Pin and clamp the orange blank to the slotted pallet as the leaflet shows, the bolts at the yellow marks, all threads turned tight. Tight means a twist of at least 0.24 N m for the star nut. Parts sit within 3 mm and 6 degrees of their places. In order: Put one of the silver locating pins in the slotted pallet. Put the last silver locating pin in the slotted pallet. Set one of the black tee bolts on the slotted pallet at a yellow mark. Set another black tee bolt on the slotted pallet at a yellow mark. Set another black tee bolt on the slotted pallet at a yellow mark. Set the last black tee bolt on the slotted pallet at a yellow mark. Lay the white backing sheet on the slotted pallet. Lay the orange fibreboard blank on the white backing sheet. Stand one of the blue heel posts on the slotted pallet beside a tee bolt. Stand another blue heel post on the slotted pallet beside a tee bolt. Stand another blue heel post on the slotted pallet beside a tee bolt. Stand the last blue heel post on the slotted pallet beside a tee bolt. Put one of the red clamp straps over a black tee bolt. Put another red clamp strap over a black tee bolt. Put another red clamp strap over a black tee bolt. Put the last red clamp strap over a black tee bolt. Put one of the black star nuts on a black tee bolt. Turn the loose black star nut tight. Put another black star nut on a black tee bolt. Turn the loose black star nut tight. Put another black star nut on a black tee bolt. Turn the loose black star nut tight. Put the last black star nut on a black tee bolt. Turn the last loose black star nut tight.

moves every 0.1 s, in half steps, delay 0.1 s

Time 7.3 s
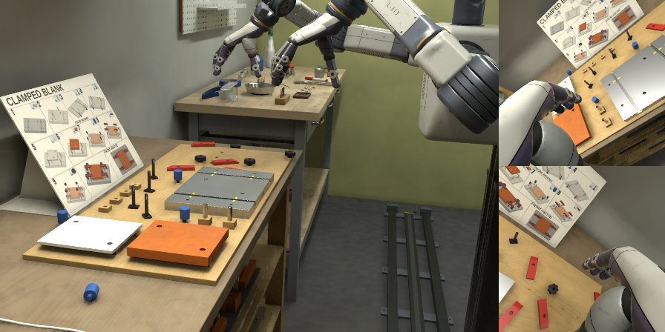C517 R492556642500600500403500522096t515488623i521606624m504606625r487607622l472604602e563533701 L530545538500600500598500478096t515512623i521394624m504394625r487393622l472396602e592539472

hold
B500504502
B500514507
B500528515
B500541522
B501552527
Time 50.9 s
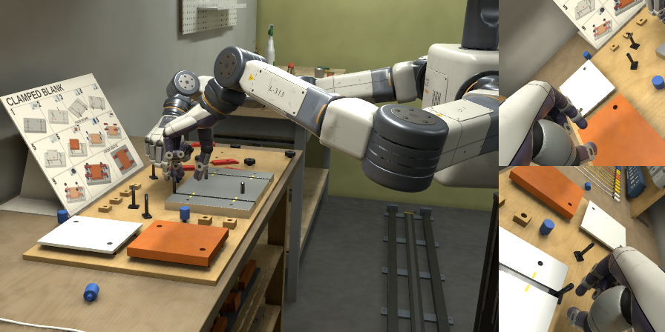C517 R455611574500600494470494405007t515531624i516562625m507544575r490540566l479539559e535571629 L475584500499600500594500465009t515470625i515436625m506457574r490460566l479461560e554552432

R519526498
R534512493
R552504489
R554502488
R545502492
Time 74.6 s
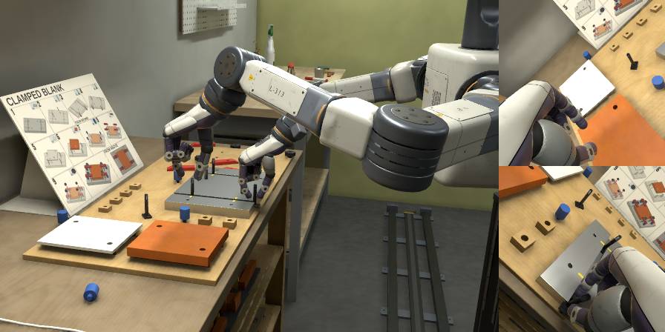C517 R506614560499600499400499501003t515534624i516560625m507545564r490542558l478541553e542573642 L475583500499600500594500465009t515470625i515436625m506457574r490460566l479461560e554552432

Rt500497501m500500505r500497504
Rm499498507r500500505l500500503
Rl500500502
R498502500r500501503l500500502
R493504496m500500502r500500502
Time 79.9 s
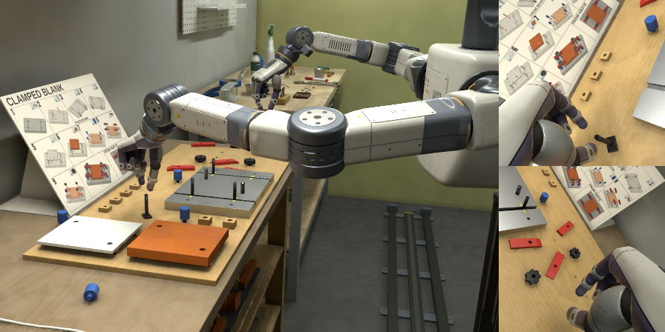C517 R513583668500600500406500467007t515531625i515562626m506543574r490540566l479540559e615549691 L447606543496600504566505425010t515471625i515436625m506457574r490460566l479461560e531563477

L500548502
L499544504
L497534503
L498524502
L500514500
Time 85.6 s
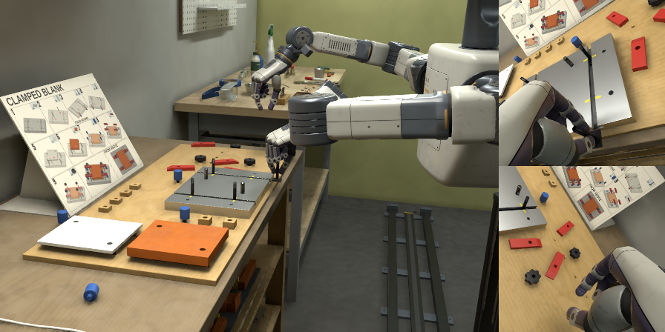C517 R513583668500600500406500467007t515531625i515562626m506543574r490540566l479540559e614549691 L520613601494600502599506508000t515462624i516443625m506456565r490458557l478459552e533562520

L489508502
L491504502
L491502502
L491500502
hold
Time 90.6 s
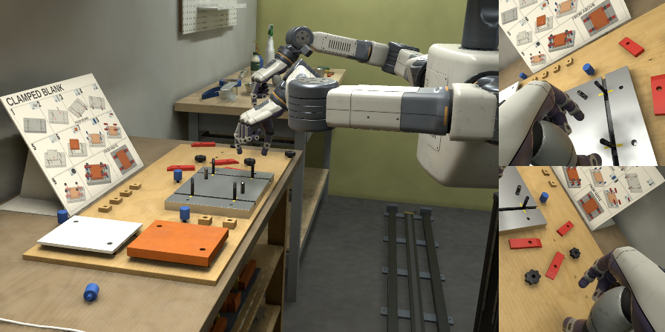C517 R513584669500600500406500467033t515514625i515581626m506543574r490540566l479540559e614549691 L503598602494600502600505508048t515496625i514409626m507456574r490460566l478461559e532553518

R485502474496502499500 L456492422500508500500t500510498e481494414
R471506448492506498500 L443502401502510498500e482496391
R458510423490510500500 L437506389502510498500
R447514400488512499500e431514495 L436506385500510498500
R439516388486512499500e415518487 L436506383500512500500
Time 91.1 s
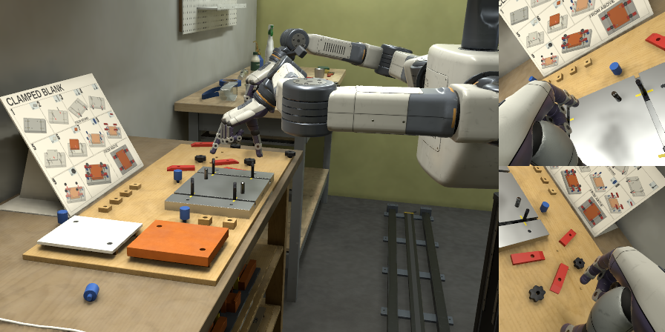C517 R506585656500600494404499472037t515511625i515582626m506543574r490540566l479540559e604552690 L491597580495600503600505501069t515511623i515397625m507456574r490460566l478461559e528553493

R436514383486512499500e410518482 L436504385500512500500
R437516381484514500500 L436506385502512500500
R437514379484514500500 L434504385502512500500
R437516381484514498500 L434506385500512500500e526502412
R436516383486514499500 L436506385500510500500
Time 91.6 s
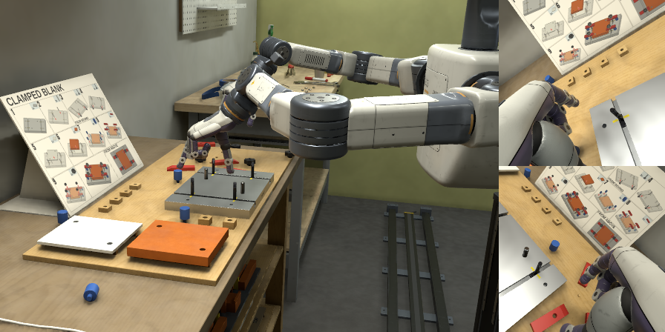C517 R488589623500598479401497485037t515511625i515582626m506543574r490540566l479540559e580557683 L472598548496600504599505489069t515511623i515397625m507456574r490460566l478461559e533554466

R436516383485514501500 L436504385500510500500
R437516381484514500500 L436506385502510500500
R437516381484514500500 L436506385502512500500
R437516381484514500500e420518427 L436506383502512500500e523502454
R437516381485514501500 L434504383500512500500
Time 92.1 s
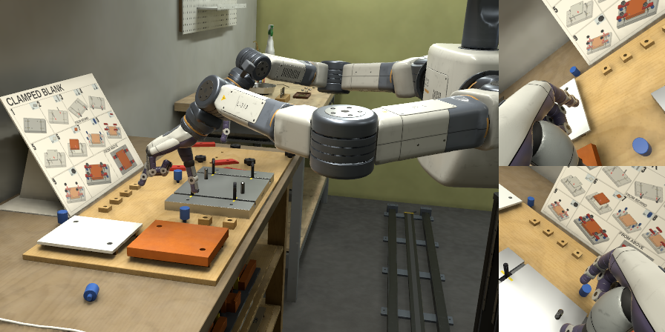C517 R472593593497594466400496497037t515511625i515582626m506543574r490540566l479540559e557563667 L456600519497600505598504479069t515511623i515397625m507456574r490460566l478461559e539556451

R438516383485514501500 L436502385500510500500
R438516383485514501500 L437504387502510500500
R436516383484514500500 L440508392502510500500
R435516381484514500500e444510393 L444512403500510500500
R436516383485514501500 L459526429500508502500
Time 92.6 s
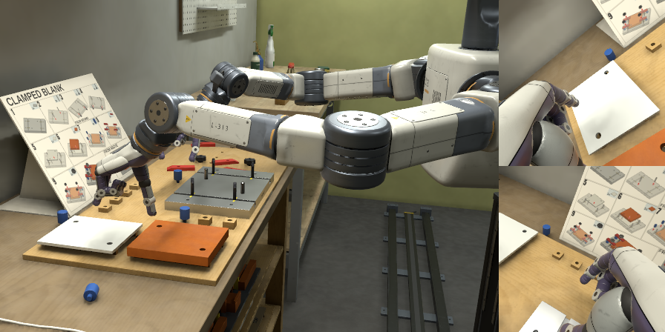C517 R457597565493589456400497508037t515511625i515582626m506543574r490540566l479540559e540568642 L441601494498600507596504472069t515511623i515397625m507456574r490460566l478461559e540558450

R438516385485514501500 L473538455
R442516386485514501500 L489542477500502502500
R446518395485514501500 L496532491
R457530420489510502500 L500518498
R469542448492506500500 L500506502
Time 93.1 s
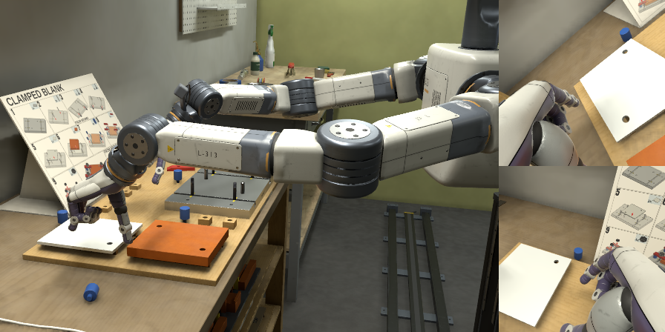C517 R442601536489583446402499520037t515511625i515582626m506543574r490540566l479540559e532570612 L436609485497600507595505469069t515511623i515397625m507456574r490460566l478461559e540562452

R483544476496504501500
R493536494
R498520502
hold
hold
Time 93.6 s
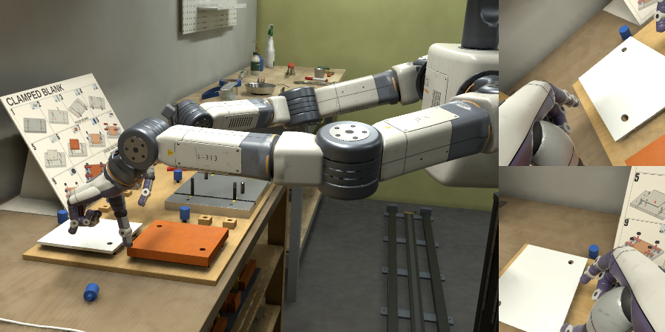C517 R438609531487582444402499522037t515511625i515582626m506543574r490540566l479540559e533573607 L436610485497600507595505469069t515511623i515397625m507456574r490460566l478461559e539562453

R500508500500502500500 L500508500
R498516502 L500518500
R498528500500502500500e501506496 L500528500
R498534500e503508497 L500534500
R500536498 L500536502
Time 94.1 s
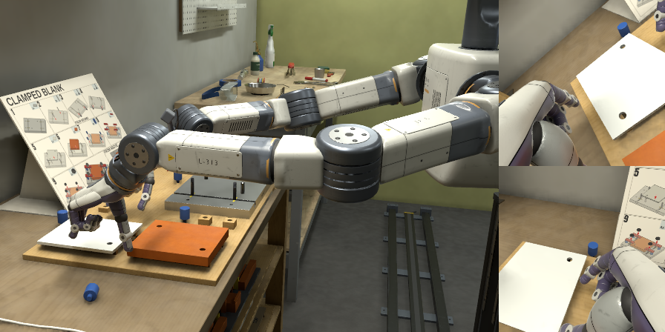C517 R438613531486582444403499523037t515511625i515582626m506543574r490540566l479540559e533574606 L436613485497600507595505469069t515511623i515397625m507456574r490460566l478461559e540565453

R500532498 L502532502
R499524496 L501524504
R499514494 L503514507
R498506491 L502506509e498494500
R498502491 L502502509
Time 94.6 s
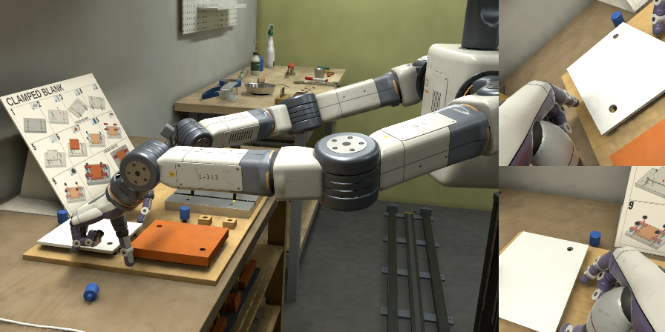C517 R438619530486582444403499523037t515511625i515582626m506543574r490540566l479540559e534576603 L437620486497600507595505469069t515511623i515397625m507456574r490460566l478461559e540567454

R498500491 L500500508
R498498491 L502500509
hold
Li501499500
R500500498 Li502499500
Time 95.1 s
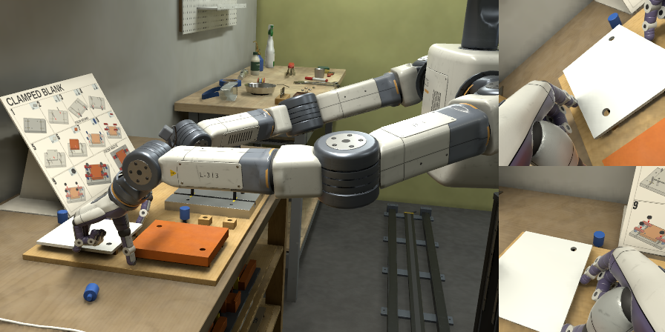C517 R437619529486582444403499523037t514511625i515582626m506543574r490540566l479540559e534576601 L437620488497600507595505469069t515511623i514396624m507456574r490460566l478461559e540566454

hold
Li503499500
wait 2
R501500496 L501500506i503499500
R499498496t502501499 L502500509
R501492496 L502494509i503499500
R501484496 L501484506i504499500
R501470496 L501470504
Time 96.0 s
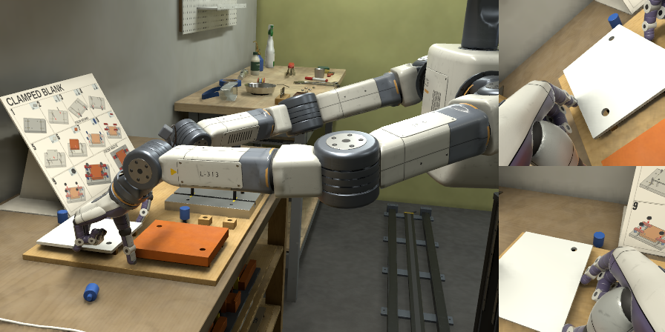C517 R437618529486582444403499523037t514511624i514583625m506543574r490540566l479540559e534575602 L437619488497600506595505470069t515511623i514397624m507456574r490460566l478461559e540566454

R501456496 L501458504
R501442494t503501501 L503444505i504498500
R501438496 L503436507
R501446494t504501501i502500500 L501446506
R501464494 L501464506i504499500
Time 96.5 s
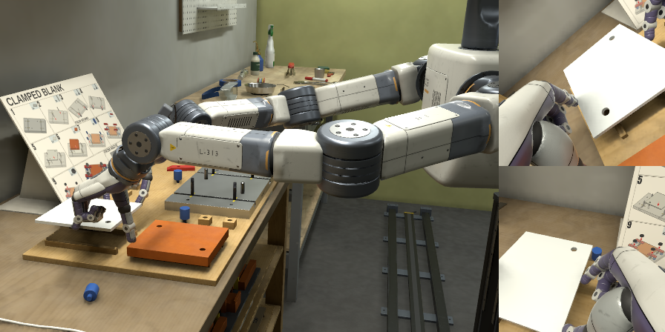C517 R437606529486582445403499523037t514511624i514582625m506543574r490540566l479540559e532571604 L437606488497600506595505470070t515511623i515395624m507456574r490460566l478461559e539560452

R499480494 L501482504
L501492506500504500500
Rt504501500
Li505499500
hold
R504498499 L504498509
R509498504i501500500e501498521 L507498514502508498500
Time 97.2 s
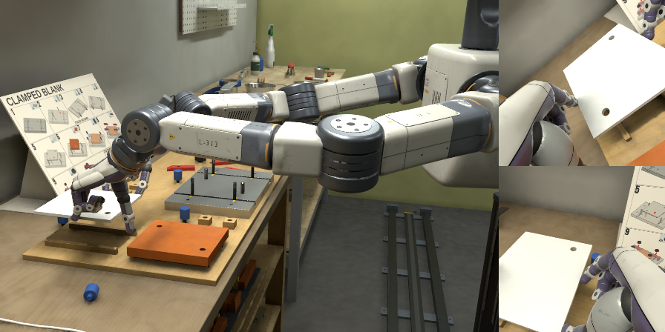C517 R437604529486582444403499523037t514511624i515582625m506543574r490540566l479540559e532570604 L437604488497600506595505470069t515511623i515397625m507456574r490460566l478461559e539559452

R519498517 L517498524504512499500
R530498531t504502500 L530498540504514499500
R542498549 L543498555504512499500i505497499
R554498561 L552498567504512499500e514496476
R560496569 L559500575504512499500i505496499e516498477
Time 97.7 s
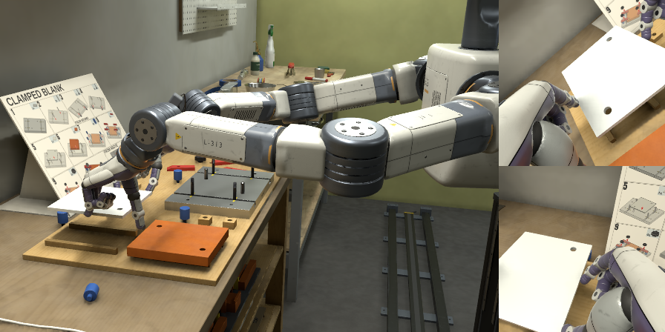C517 R444603537486582445403499523037t515511624i515582625m506543574r490540566l479540559e534573621 L443604496498600509593505464069t515511623i515398625m507456574r490460566l478461559e542560448

R562498569t505502500 L562498578504512499500
R562498571e534506596 L562498580504512499500
R562500571 L562498580504514499500
R564500572 L562498580504514499500i504496498
R562498569498498500500t504503501 L562500580504512499500
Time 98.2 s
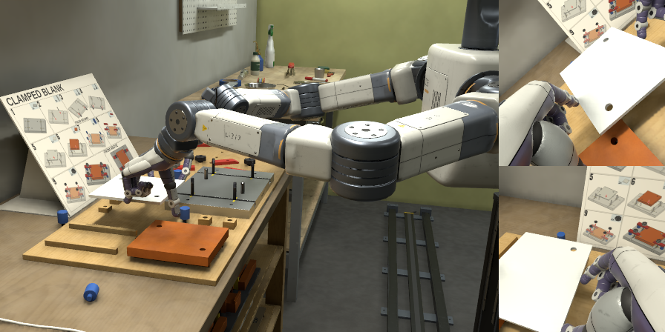C517 R460603556486582445403499524037t515511624i515582625m506543574r490540566l479540559e543575645 L458604513499599512590506457069t515511623i515397624m507456574r490460566l478461559e544560445

R562498571 L562500580504512499500
R562498571e556496580 L564500580504514499500
R564500572e558490577 L562498580504514499500i505495498
R562498571e563486576 L564498580504512499500
R562498571 L562498578504512499500i506495498e488498518
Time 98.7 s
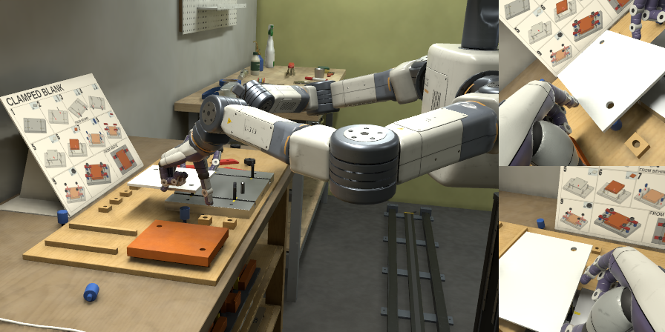C517 R475603575486582444403499523036t515511625i515582625m506543574r490540566l479540559e558574665 L473604531501599514586507450069t515511623i515397625m507456574r490460566l478461559e543562446

R562500571t504502500 L562500578504514499500i506494498
R562500571 L562498580504514499500
R564498572 L564500580504514499500i506493497
R560498569t504502499 L560498577i506493497
R554498559i501501501 L555498572502508498500
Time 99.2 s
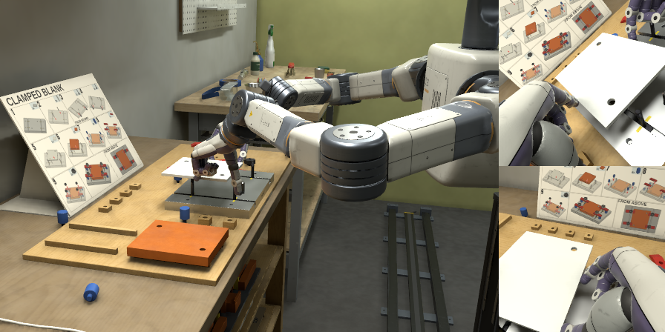C517 R491603594486582444403499523036t515511625i515582625m506543574r490540566l479540559e578569680 L488604549503599517582507444069t515511623i515396624m507456574r490460566l478461559e540563452

R541506546t503502499 L546504560i506493497
R528516529 L533516542
R515524514 L521524525i506492497e495510513
R508524502498498502500i501500500 L511526515e499510504
R503518495 L506518510e499506504
